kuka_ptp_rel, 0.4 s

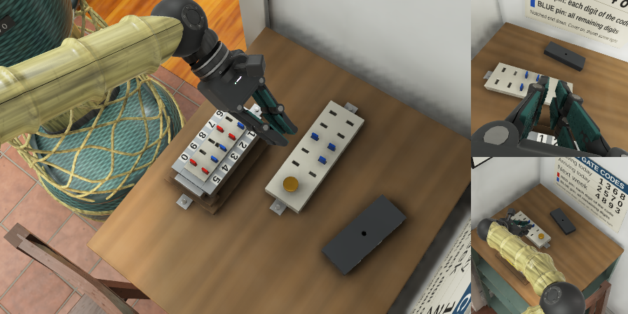R joints 115 3 68 111 56 69 107, 686 259 110, 72 18 -67, 24 -97 0, 14. Torso joints 593. Camera 954 64 858, -34 14 -93, 62 78 -11

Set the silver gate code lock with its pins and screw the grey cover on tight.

PTP_REL {A1 -2.75, A2 -6.15, A3 -0.89, A4 -8.84, A5 0.07, A6 -1.85, A7 -1.38}
